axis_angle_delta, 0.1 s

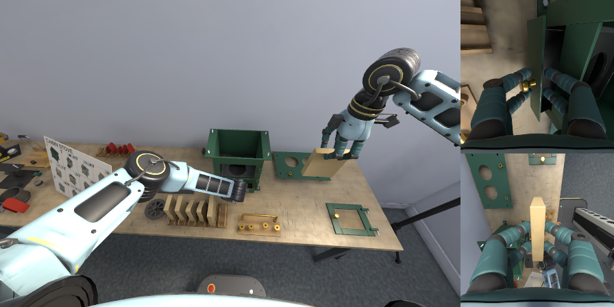R 452 -267 433, 0 0 -100, -100 0 0, 14, tips 19 -14 131, 19 16 131, -19 16 130, -19 -14 130. L 508 -5 71, 48 -1 -88, 88 2 48, 18, tips 19 18 131, 19 -16 131, -19 -16 131, -19 17 131. Base. Camera 132 3 789, 64 4 -77, 6 -100 0

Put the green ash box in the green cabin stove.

right position: 0.0 0.0 0.1; rotation: -0.11 -0.99 0.00 0.1; gripper: 0.0; thumb: 0.0 1.6 -0.7; index: 0.0 -2.9 -1.6; middle: 0.0 -2.8 -1.6; ring: 0.0 2.8 -1.6
left position: -0.2 0.0 0.4; rotation: 0.13 -0.99 0.00 0.9; gripper: 2.0; thumb: 0.0 0.0 0.1; index: 0.0 -0.2 0.0; middle: 0.0 -0.2 0.0; ring: 0.0 0.0 0.0
base: 0.0 0.0 0.0
